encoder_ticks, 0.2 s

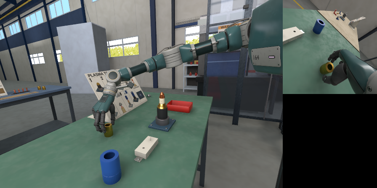R joints 77 11 -95 41 121 -54 -64, 672 39 904, 0 1 -100, 18 98 1, 56, tips 15 12 125, 24 82 125, 6 82 125, -10 40 66, -22 39 59. Torso joints 759. Base. Camera 395 530 1176, 22 -94 -24, -97 -21 -6
2925,2171,966,2514,3429,1435,1324,56,15,12,125,24,82,125,6,82,125,-10,40,66,-22,39,59,759,0,0,2048

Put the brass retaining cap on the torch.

2922,2170,967,2511,3428,1436,1322,56,15,11,125,24,83,125,6,82,125,-10,40,66,-21,40,59,759,0,0,2048
